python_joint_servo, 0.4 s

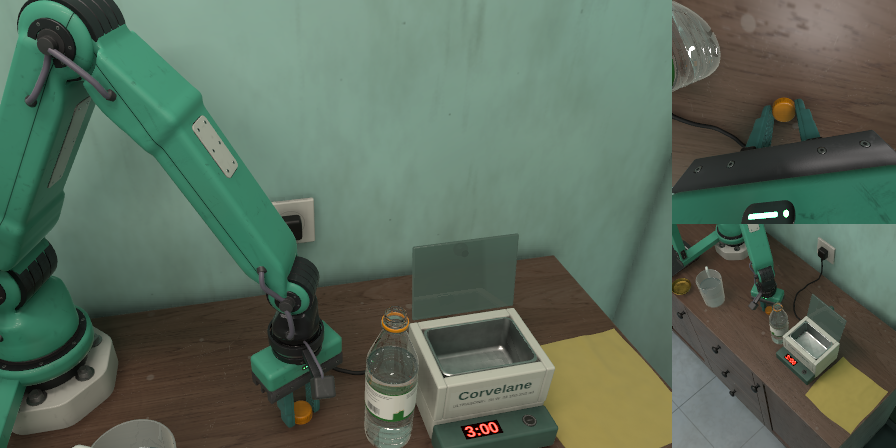R joints 20 25 125 30 -136, 342 -127 13, 0 0 -100, -90 -44 0, 30. Camera 294 -633 652, 16 82 -55, 98 -20 -1
arm.servo_j([0.355, 0.445, 2.180, 0.521, -2.379])
arm.gripper.move(0.030)

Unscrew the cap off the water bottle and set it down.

arm.gripper.move(0.048)
